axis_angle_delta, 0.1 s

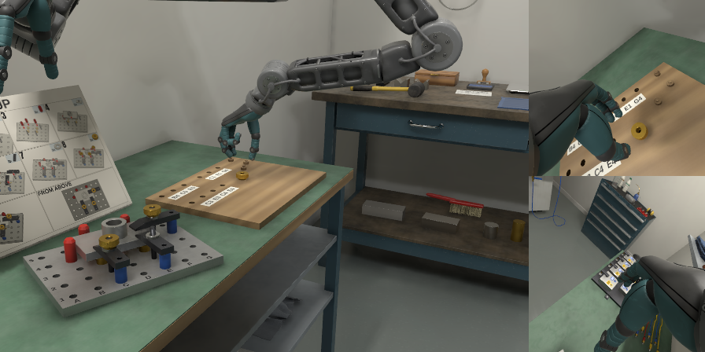R 634 -48 370, 0 0 -100, 100 0 0, 96, tips 15 -12 123, 21 106 124, 4 106 125, -13 107 122. L -35 47 90, 0 2 -100, 31 95 2, 44, tips 14 -17 124, 24 -76 125, 7 -77 125, -10 -40 66. Base. Camera 1220 391 471, -92 -21 -32, -22 97 1

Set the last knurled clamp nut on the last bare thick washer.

right position: 0.0 0.0 0.0; rotation: -0.66 -0.66 -0.36 0.1
left position: -2.2 0.6 -1.6; rotation: 0.00 -0.10 1.00 3.1; gripper: 4.4; thumb: 0.0 0.0 0.0; index: 0.0 0.0 0.0; middle: 0.0 0.0 0.0; ring: 0.0 0.0 0.0
base: 0.0 0.0 0.0
